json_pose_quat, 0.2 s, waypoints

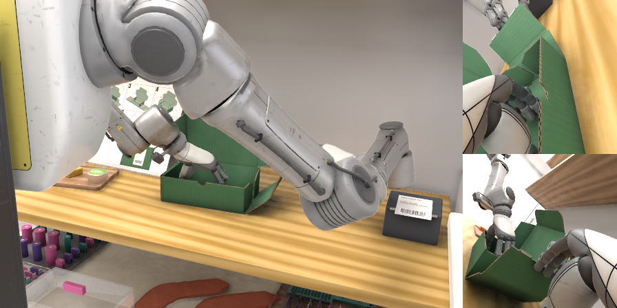R 620 -416 93, 31 61 -73, 33 65 69, 59, tips 13 13 134, 25 88 135, 6 89 135, -11 89 131. L 641 -157 19, 26 3 -97, -27 96 -4, 67, tips 12 -9 134, 25 -93 136, 7 -92 135, -11 -93 132. Base. Camera -566 -444 540, 93 16 -31, 18 -98 3
{"right": {"position": [0.620, -0.416, 0.093], "rotation": [0.088, 0.216, 0.904, 0.358], "gripper": 0.059, "thumb": [0.013, 0.013, 0.134], "index": [0.025, 0.088, 0.135], "middle": [0.006, 0.089, 0.135], "ring": [-0.011, 0.089, 0.131]}, "left": {"position": [0.641, -0.157, 0.019], "rotation": [0.130, -0.137, 0.982, -0.002], "gripper": 0.067, "thumb": [0.012, -0.009, 0.134], "index": [0.025, -0.093, 0.136], "middle": [0.007, -0.092, 0.135], "ring": [-0.011, -0.093, 0.132]}, "base": [0.000, 0.000, 0.000]}

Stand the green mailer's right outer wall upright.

{"right": {"position": [0.628, -0.370, 0.082], "rotation": [0.096, 0.227, 0.895, 0.373], "thumb": [0.013, 0.014, 0.133], "ring": [-0.011, 0.089, 0.132]}, "left": {"position": [0.641, -0.153, 0.003], "rotation": [0.129, -0.135, 0.982, 0.006], "gripper": 0.052, "thumb": [0.012, -0.011, 0.133], "index": [0.027, -0.088, 0.136], "ring": [-0.011, -0.094, 0.132]}, "base": [0.000, 0.000, 0.001]}
